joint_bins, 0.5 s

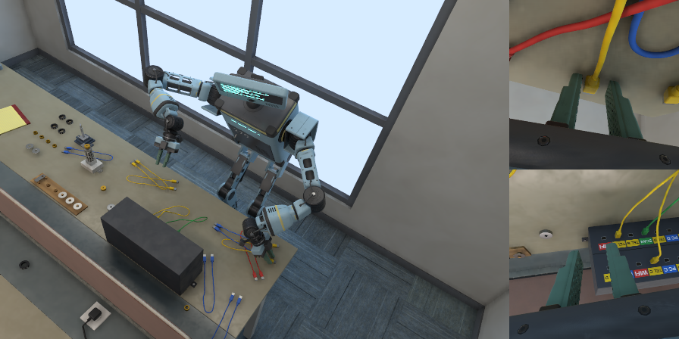R joints 141 64 -117 134 55 -59 69, 506 -248 193, 63 13 -77, -21 98 0, 27. L joints 106 47 -101 87 61 -99 146, 514 425 16, -11 58 -81, -98 -19 0, 27. Torso joints 380. Base. Camera 1417 703 1568, -62 -30 -72, -55 83 12

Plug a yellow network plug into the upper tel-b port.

128 128 128 128 128 128 127 115 128 129 128 129 128 128 127 0 128 128 128 128
